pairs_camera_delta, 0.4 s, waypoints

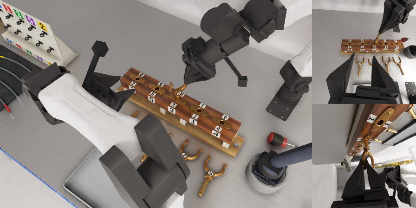R 88 -65 778, -72 39 58, -1 82 -57, 10. L -77 -46 690, 53 -12 84, 71 60 -36, 50. Camera 764, -2 -57 -82

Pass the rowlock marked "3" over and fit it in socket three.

R: position x=+1 y=+14 z=+20 rotation rx=+0.1 ry=+0.2 rz=-0.2 grip=-10 | L: position x=+0 y=+0 z=+0 grip=-1
